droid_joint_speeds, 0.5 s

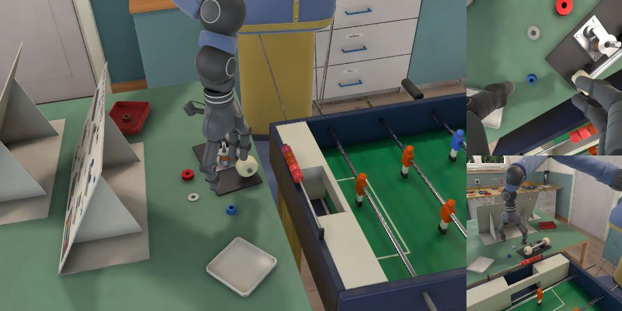R joints 114 23 -125 85 -66 24 -4, 885 -159 871, 0 1 -100, -90 44 1, 90, tips 0 -57 176, 15 56 178, -15 55 178. Torso joints 565. Base. Camera 1699 -81 1576, -77 -6 -64, -2 100 -6

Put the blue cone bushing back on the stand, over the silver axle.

[-0.14, -0.09, -0.01, -0.24, 0.03, -0.01, -0.58, 0.41, 0.000, 0.000, 0.000, 0.000, 0.000, 0.000, 0.000, 0.000, 0.000, 0.000, 0.000, 0.000, 0.000]
